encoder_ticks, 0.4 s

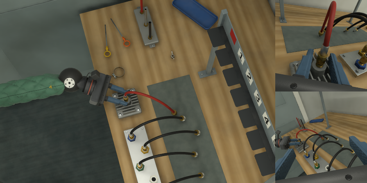R joints 2 20 -20 132 -121 55 -27, 580 3 1074, 43 87 -22, 89 -45 -3, 110. L joints -28 21 17 118 -101 32 -55, 554 426 865, 90 -36 -26, -37 -93 0, 32. Torso joints 828. Camera 580 -157 2430, 1 36 -93, 99 -12 -3
2073,2271,1818,3549,670,2672,1738,110,1731,2289,2239,3389,899,2411,1420,32,828

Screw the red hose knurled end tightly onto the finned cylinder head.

2073,2271,1818,3549,669,2672,1737,110,1756,2123,2275,3432,586,2387,1616,0,828
